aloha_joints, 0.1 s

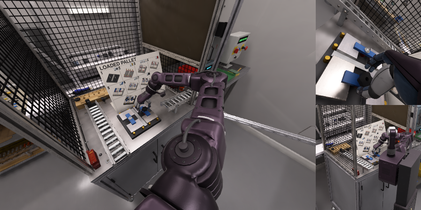R joints 64 93 -77 92 126 -57 -67, 386 -423 64, 1 1 -100, 62 78 1, 43, tips 12 12 104, 20 67 105, 6 67 105, -8 34 56, -18 33 50. Torso joints 690. Base. Head -60 43. Camera 91 -76 516, 36 -63 -68, -87 -50 0
[1.119, 1.629, -1.353, 1.605, 2.207, -0.999, -1.173, 0.53, 0.012, 0.012, 0.104, 0.020, 0.067, 0.105, 0.006, 0.067, 0.105, -0.008, 0.034, 0.056, -0.018, 0.033, 0.050, 0.690, 0.000, 0.000, 0.000, -1.050, 0.751]

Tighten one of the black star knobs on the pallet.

[1.118, 1.629, -1.352, 1.606, 2.204, -0.997, -1.169, 0.42, 0.013, 0.017, 0.105, 0.020, 0.062, 0.106, 0.006, 0.062, 0.105, -0.008, 0.034, 0.056, -0.017, 0.033, 0.049, 0.690, 0.000, 0.000, 0.000, -1.050, 0.751]
